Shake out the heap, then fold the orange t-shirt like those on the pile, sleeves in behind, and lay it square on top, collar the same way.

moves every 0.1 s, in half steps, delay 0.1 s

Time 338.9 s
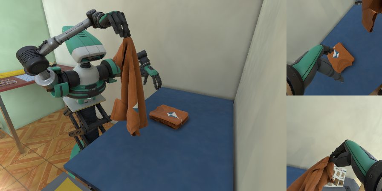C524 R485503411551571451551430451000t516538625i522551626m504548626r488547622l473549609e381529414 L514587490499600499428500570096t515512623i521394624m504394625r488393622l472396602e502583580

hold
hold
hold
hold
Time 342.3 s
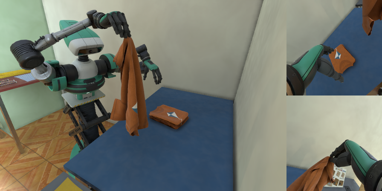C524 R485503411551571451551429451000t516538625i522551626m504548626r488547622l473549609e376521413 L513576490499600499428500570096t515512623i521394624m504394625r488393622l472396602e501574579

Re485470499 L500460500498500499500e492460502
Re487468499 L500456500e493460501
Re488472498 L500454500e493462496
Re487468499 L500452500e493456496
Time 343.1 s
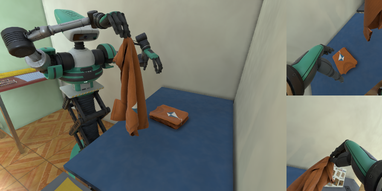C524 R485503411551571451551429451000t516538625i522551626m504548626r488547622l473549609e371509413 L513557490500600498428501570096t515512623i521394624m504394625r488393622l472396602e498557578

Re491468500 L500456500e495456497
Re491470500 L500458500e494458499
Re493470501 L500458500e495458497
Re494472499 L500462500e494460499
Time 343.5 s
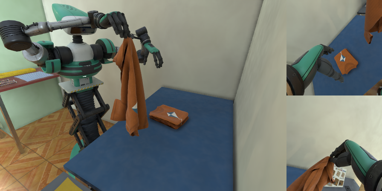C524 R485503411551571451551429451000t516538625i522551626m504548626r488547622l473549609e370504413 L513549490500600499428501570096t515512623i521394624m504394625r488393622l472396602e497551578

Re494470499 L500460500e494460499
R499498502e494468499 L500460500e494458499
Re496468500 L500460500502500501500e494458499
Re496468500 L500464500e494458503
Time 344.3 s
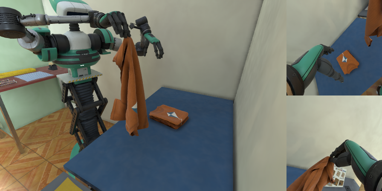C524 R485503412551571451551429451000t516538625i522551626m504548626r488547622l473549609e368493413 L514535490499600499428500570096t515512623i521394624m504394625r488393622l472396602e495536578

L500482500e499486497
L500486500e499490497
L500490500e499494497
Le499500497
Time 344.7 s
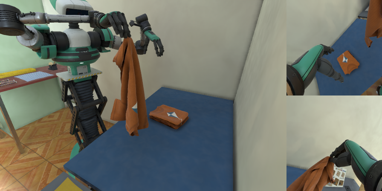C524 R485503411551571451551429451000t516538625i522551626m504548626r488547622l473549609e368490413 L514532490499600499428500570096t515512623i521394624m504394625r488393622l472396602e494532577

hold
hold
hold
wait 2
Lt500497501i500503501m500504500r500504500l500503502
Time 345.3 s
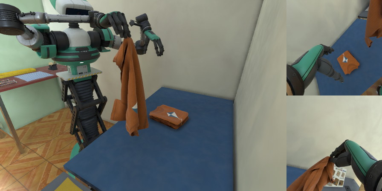C524 R485503411551571451551429451000t516538625i522551626m504548626r488547622l473549609e368490413 L514532490499600499428500570096t515512623i521394624m504394625r488393622l472396602e494533577

R497498501502502501500 L498498499t500491501i500509501m500509500r500510500l500507504
R497498501506506501500 L499498497496500503500t500488501i500511501m500512500r500512500l500509505
R498500504508508502500 L500500496495500504500t500488500i500512500m500512500r500512500l501509504
R498502504509512505500 L503502495495500504500t500489500i500511500m500512500r500511500l501510503
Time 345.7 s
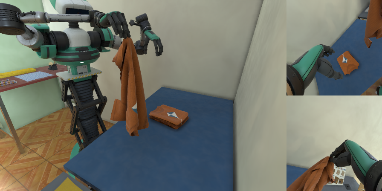C524 R484503411549572452550431448000t516538625i522551626m504548626r488547622l473549609e369490413 L514532490498600498428500570082t515501625i521405626m504404625r488404622l472404606e494533577

R496504503512514507500 L501502494494500506500t500494500i500503500m500502500r500506500l500505502
R495504504517518507500 L502502492492500507500t501478499i500511500m500507500r500504500l500504501
R494506503518522508500 L503502490491500509500t500498500i500500499m500501500
R494508503520524509500 L504504489491500509500t501483498i500509499m500507499
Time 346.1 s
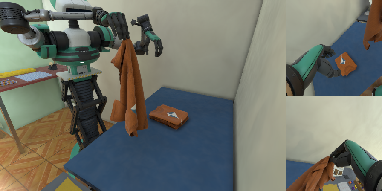C524 R483505412541579454547439437000t516538625i522551626m504548626r488547622l473549609e372489415 L514533488494600494428500570055t516485624i521416626m504413625r488413622l473412609e494534577

R494508503522526510500 L504504489490500510500t499508500i500498500m500501500
R494510503524528511500 L502506488488500509500
R494510503524528511500 L502504488487500511500m500498500
R495510502526528512500 L502506488487500511500m500499500
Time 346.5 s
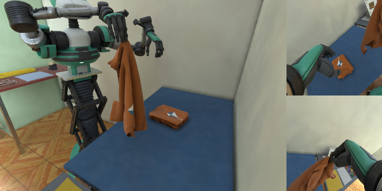C524 R481508413526589462536455418000t516538625i522551626m504548626r488547622l473549609e381487420 L514534485486598486428500570060t515490624i521415625m504415625r488414622l473412609e493536578

R493508501526528512500 L504504489487500511500i500499500
R493508501524528511500 L504506489488500509500
R495508502524528511500 L504506489490500510500
R495510502524528511500 L502504488489500512500
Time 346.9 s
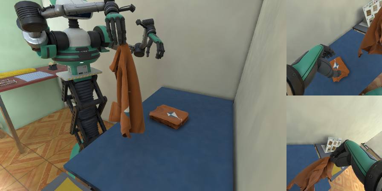C524 R480510414514595473524470408000t516538625i522551626m504548626r488547622l473549609e386487423 L515535483480596478428500570062t515491624i521415625m504415625r488414622l473412609e492538578

R495510502524530511500e534494530 L504504489487498511500
R493508501524528511500e528486532 L504506489488498509500
R493506501525528509500e524482531 L503506490488500509500
R492506498521530503500e516486525 L503504490490500510500
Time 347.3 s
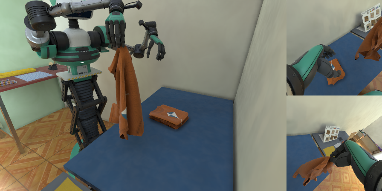C524 R478512414503599488506488401000t516539625i522552626m504548626r488547622l473549609e392486428 L515536480473592471428500569062t515491624i521415625m504415625r488414622l473412609e491540578

R492508498519532494500e509488516 L503504490490500510500
R489510499518532492500e501490510 L503506490490500510500
R489508499519534490500e498490508 L504506489488500509500
R488508500519534490500e499490506 L504506489490500510500
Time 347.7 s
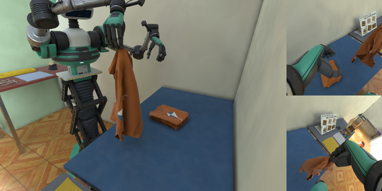C524 R476514415506600502481503402000t516539625i522552626m504546625r488547622l473549609e395483432 L516537477465586464428500569062t515491624i521415625m504415625r488414622l473412609e490544578

R490508501517532489500e499496502 L503506490491500509500
R488510500516532491500e498498499 L504506493491500509500
R489508499519532490500e496496498 L505506491488500509500
R489508499519534490500e496500495 L505506491488500509500
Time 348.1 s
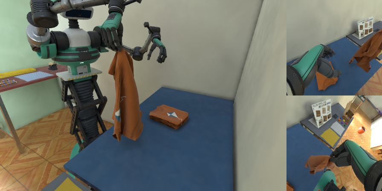C524 R475516415515598512460517410000t516540625i522552626m504546625r488547622l473549609e394482433 L517538475460581458428500569062t515491624i521415625m504415625r488414622l473412609e489546578

R489508499519534490500e495506493 L503508490490500510500
R490508501519532490500 L502506492491500509500
R491508500519532490500 L503504490490500510500
R491508500519532490500t506546471 L503504490490500510500
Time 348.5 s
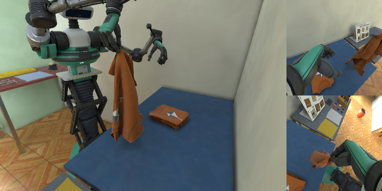C524 R473518416525595520443532424000t516540625i522552626m504546625r488547622l473549609e393483431 L517539473454575452428500569062t515491624i521415625m504415625r488414622l473412609e488549577

R491508500519532490500e491502488 L502504492490500510500
R493506501519532490500e487496491 L502504492489500508500
R493504501518534492500 L502504492489500508500
R495504502516534491500 L500502491491500509500
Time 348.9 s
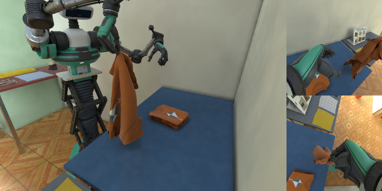C524 R473519416536590525432543441000t516540625i522552626m504546625r488547622l473549609e391484429 L518540472450569448428500569062t515491624i521415625m504415625r488414622l473412609e487551576

R496506500514534492500 L500502491491500509500
R497504501508536493500 L500500488491500509500
R497504501505538496500 L500500488493500508500
R498504504502538496500 L499500490494500506500
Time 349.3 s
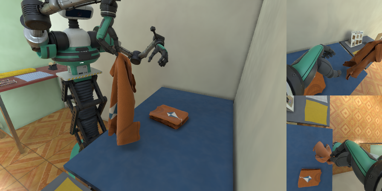C524 R472520416546586521422551463000t516540625i522553626m504546625r488547622l473549609e389485426 L518540469446562443428500569062t515491624i521415625m504415625r488414622l473412609e486554575

R498504504499538497500 L498500492494500506500
R497502505499538497500 L499502490494500506500
R498502504499538497500 L499500490494500506500
R498502504502538496500 L497500489493500505500
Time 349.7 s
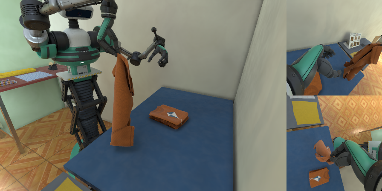C524 R472521416552585506416552487000t516540624i522553626m504546625r488547622l473549609e388485426 L517540467443557441428500569062t515491624i521415625m504415625r488414622l473412609e485555573

R498502504502538496500 L497500489493500505500
R498502504500538496500 L497500489493500505500
R500502504499540497500 L497500489494500506500
R500502504499540497500 L495500488494500506500
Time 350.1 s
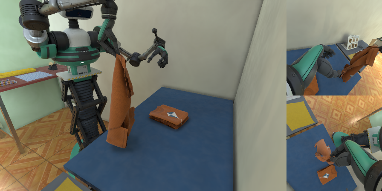C524 R472522416554584492417555510000t516540625i522553626m504545625r488547622l473549609e388485425 L517540465441552438428500569062t515491624i521415625m504415625r488414622l473412609e484557571

R500502504501538498500 L495500488494500506500
R501502503502538496500 L495502488494500506500
R501500503500538496500 L495502488495500504500
R501500503499534497500 L494500490495500504500
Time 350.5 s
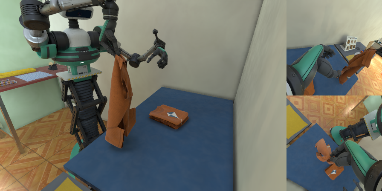C524 R472522416551583478424556532000t516540624i522553626m504545625r488547622l473549609e388485426 L516540462439548437428500569062t515491624i521415625m504415625r488414622l473412609e483559570

R500500504499530497500 L496500491495500504500
R499500502501526498500e500492504 L495500493495500504500
R499500502501524498500 L497500494496500503500
R499498502501520498500 L497498494496500503500
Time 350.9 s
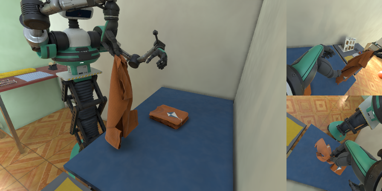C524 R472523416548582469431557544000t516541624i522553626m504545625r488547622l473549609e388484426 L515540461438544436428500569062t515491624i521415625m504415625r488414622l473412609e483560569

R499498502499514497500 L497500496
R500498500498510499500 L497500496497500501500
R500498500500506500500
hold
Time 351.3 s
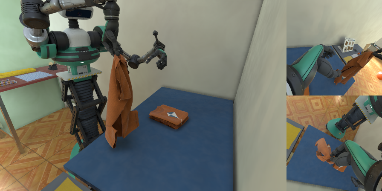C524 R472522416545582464436558551000t516541624i522553626m504545625r488547622l473549609e389483427 L514540460437543435428501569062t515491624i521415625m504415625r488414622l473412609e482561568

hold
hold
hold
hold
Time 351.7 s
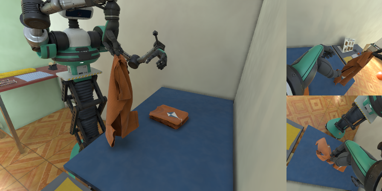C524 R472522416545582464436557551000t516541624i522553626m504545625r488547622l473549609e389483427 L515540460437543435428501569062t515491624i521415625m504415625r488414622l473412609e482561568

hold
hold
hold
hold
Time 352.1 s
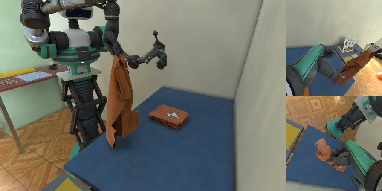C524 R472522416545582464436557551000t516541624i522553627m504545625r488547622l473549609e389483427 L515540460437543435428501569062t515491624i521415625m504415625r488414622l473412609e482561568

hold
hold
hold
hold
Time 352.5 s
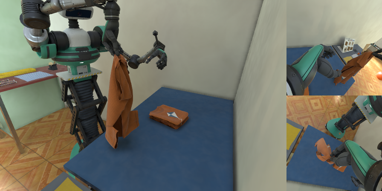C524 R472522416545582464436557551000t516541624i522553627m504545625r488547622l473549609e389483427 L515540460437543435428501569062t515491624i521415625m504415625r488414622l473412609e482561568

hold
hold
hold
hold
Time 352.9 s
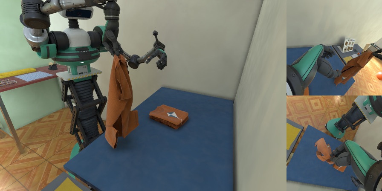C524 R472522416545582464436557551000t516541624i522553627m504545625r488547622l473549609e389483427 L515540460437543435428501569062t515491624i521415625m504415625r488414622l473412609e482561568

hold
hold
hold
hold
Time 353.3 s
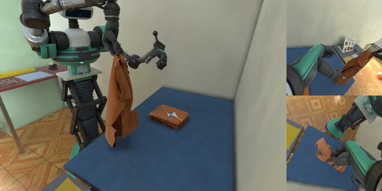C524 R472522416545582464436557551000t516541624i522553627m504545625r488547622l473549609e389483427 L515540460437543435428501569062t515491624i521415625m504415625r488414622l473412609e482561568

hold
hold
hold
hold
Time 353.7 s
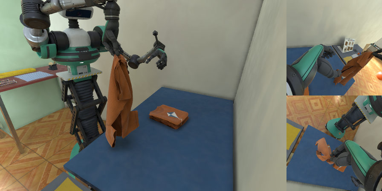C524 R472522416545582464436557551000t516541624i522553627m504545625r488547622l473549609e389483427 L515540460437543435428501569062t515491624i521415625m504415625r488414622l473412609e482561568

hold
hold
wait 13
L498500499501500503500t500494500i500505500m500506500r500506500l500506500
L496500495503502504500t500489500i500511500m500511500r500511500l500511500
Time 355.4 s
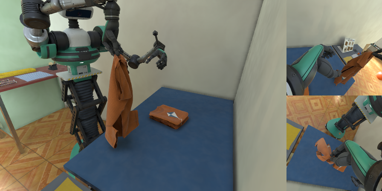C524 R472522416545582464436557551000t516541624i522553627m504545625r488547622l473549609e389483427 L515540460437543435428501569062t515491624i521415625m504415625r488414622l473413609e482561568

L495500488503504506500t501494500i500503500m500501500r500506500l500505500
L492500482504508509500t502479497i500510499m500505499r500505500l500504500
L490504476507510513500t500499500i500504500m500504500r500503500l500502500
L488504473509512516500t500493499i500506500m500504500
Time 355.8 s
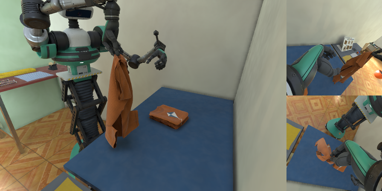C524 R472522416545582464436557551000t516541624i522553627m504545625r488547622l473549609e389483427 L513541457433541438431495572037t516475624i521425625m504422625r488423622l473422609e484559564

R500500500 L486506467510514519500t499506501i500499500m500502500
L484504464512516520500i500499500m500501500
L483504461512516520500
L484504462512516520500
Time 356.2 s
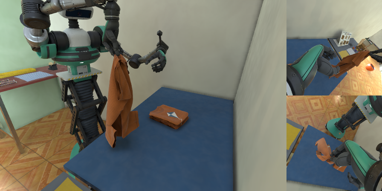C524 R472523416545582464436557551000t516541624i522553627m504545625r488547622l473549609e389483427 L510542451422535449440481578038t515479624i521426625m504426625r488425622l473423609e486556554

L484506462511514522500
L484506464511514522500
L482506463512516520500
L482506463512516520500
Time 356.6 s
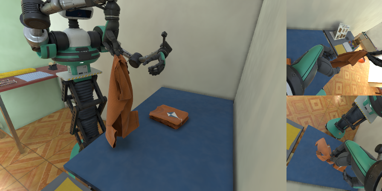C524 R472523416545582464436557551000t516541624i522553627m504545625r488547622l473549609e389483427 L506543444412526460453466581039t515480624i521426625m504426625r488425622l473423609e487552543

L484506462512516520500
L484508462511514522500
L483506461510514519500
L482506463510514519500
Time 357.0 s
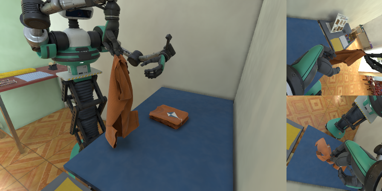C524 R472523416545582464436557551000t516541624i522553627m504545625r488547622l473549609e389483427 L503543437406517471466455583039t515480624i521426625m504426625r488425622l473423609e486547534

L483504465510516519500
L485504469510514519500
L488504473508510514500
L491504479506508510500
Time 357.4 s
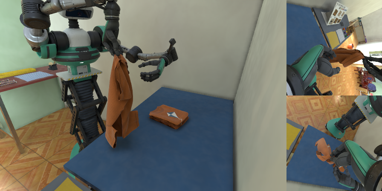C524 R472523416545582464436557551000t516541624i522553627m504545625r488547622l473549609e389483427 L499544431402506482482446582039t515480624i521426625m504426625r488425622l473423609e484537521

L493502487505506507500
L491500495e483438461
Le492472482
L499500502500500500500
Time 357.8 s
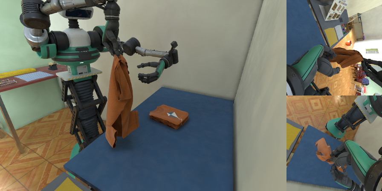C524 R472523416545582464436557551000t516541624i522553627m504545625r488547622l473549609e389483427 L497545427401500487489442581039t515480624i521426625m504426625r488425622l473423609e480522511

hold
hold
hold
hold
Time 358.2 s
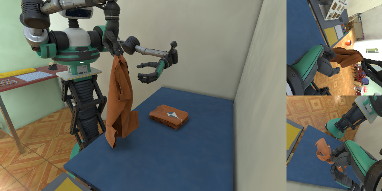C524 R472523416545582464436557551000t516541624i522553627m504545625r488547622l473549609e389483427 L497545428401500487489442581039t515480624i521426625m504426625r488425622l473423609e480522511

hold
hold
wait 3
L496500498e508518511
L491500495e513538523
